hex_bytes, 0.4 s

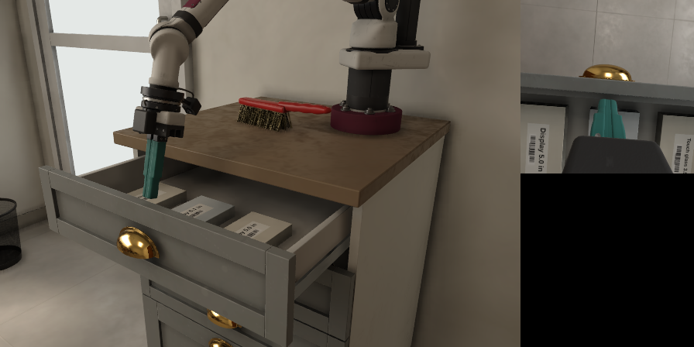R -185 277 666, -15 97 -20, -81 -1 58, 0. Camera 393, 0 34 94, 100 -1 0

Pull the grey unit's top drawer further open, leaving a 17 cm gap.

7EA80E3D38107F2801475
